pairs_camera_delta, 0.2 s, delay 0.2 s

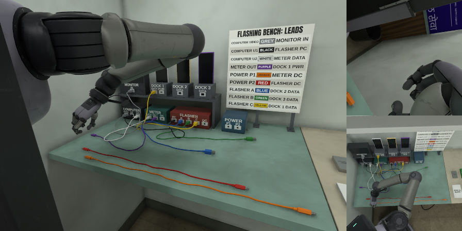R -303 54 654, -35 81 47, -42 31 -85, 12, tips 14 22 91, 14 56 91, 6 37 62, -8 34 56. Base. Camera 362, -5 -94 -33

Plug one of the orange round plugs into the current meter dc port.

position x=+4 y=+61 z=+21 rotation rx=+0.3 ry=+0.2 rz=-0.6 thumb thumb_x=+0 thumb_y=+0 thumb_z=+0 index index_x=+0 index_y=-1 index_z=+0 middle middle_x=-1 middle_y=+0 middle_z=+0 ring ring_x=+0 ring_y=+1 ring_z=-1 | base forward=+0 left=+0 turn_left=+0.0
